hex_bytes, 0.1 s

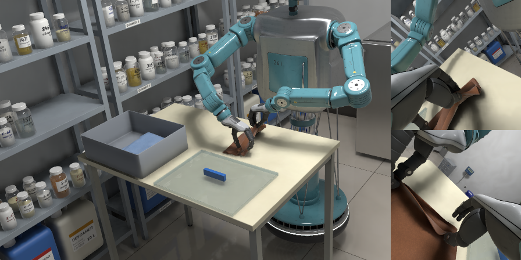R 98 917 1677, 11 99 -9, 76 -14 -64, 43, tips 14 18 124, 21 76 126, 4 76 126. L 170 894 1806, -18 97 15, 74 24 -63, 0, tips 14 -44 122, 18 -57 125, 4 -54 124. Base. Camera 953, -5 44 90, 99 12 0

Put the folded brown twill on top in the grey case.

80B80C81C86B7FD8008A9800800800800800800800800800800800800800800800FFF800800800800800800800800800800800800
